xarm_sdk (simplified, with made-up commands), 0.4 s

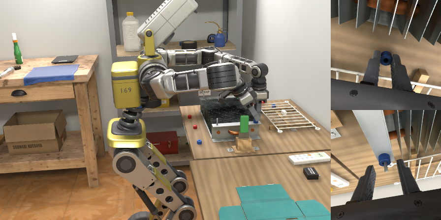R 448 -178 99, 50 -2 -86, 5 100 1, 37. L 526 14 25, 0 0 -100, 4 100 0, 19. Base. Camera -20 -1479 654, 7 93 -36, 99 -10 -5
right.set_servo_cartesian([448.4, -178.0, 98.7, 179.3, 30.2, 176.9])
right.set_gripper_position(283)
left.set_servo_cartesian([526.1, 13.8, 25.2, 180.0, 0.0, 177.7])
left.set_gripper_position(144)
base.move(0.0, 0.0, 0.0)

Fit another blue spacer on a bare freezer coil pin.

right.set_servo_cartesian([444.8, -177.5, 186.9, 176.4, 25.6, 171.2])
left.set_servo_cartesian([489.2, 39.9, 99.5, 180.0, 0.0, 177.8])
left.set_gripper_position(0)
base.move(-0.1, 0.0, 0.0)
